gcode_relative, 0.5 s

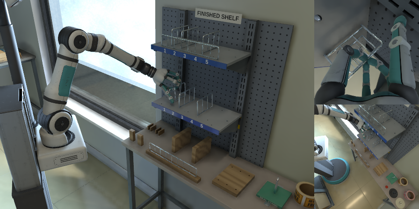R 712 86 364, 77 -44 -46, 23 -49 84, 3, tips 0 -9 133, 95 -31 143, 6 8 133, -7 7 133, -96 -31 143. Base. Camera 54 -1169 988, 35 82 -46, 92 -39 0

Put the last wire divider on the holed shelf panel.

G91 G1 X3.1 Y-5.3 Z-5.5 A0.0 B0.0 C0.0 S1.3
M100 (thumb) 0.0 -2.5 1.1
M100 (index) -3.5 1.7 3.4
M100 (middle) 2.4 3.8 2.6
M100 (ring) -2.8 2.8 2.5
M100 (little) 4.0 1.4 2.8
